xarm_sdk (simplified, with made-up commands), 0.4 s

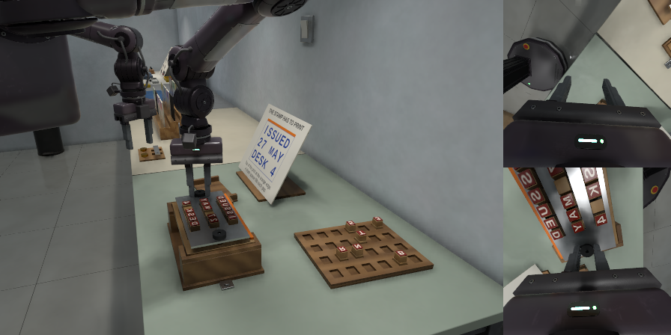R 385 -17 853, -1 0 -100, -79 62 0, 25. L 413 320 891, 0 0 -100, 98 18 0, 60. Base. Camera -52 -665 1203, 63 69 -36, 73 -68 -1
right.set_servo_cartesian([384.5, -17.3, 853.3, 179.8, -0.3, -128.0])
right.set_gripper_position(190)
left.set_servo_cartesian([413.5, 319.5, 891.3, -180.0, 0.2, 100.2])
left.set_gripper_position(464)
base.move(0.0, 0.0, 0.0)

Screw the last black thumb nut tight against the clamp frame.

right.set_servo_cartesian([384.9, -17.2, 852.7, 180.2, 0.1, -179.7])
right.set_gripper_position(0)
left.set_servo_cartesian([413.4, 319.5, 891.5, -180.0, 0.1, 100.2])
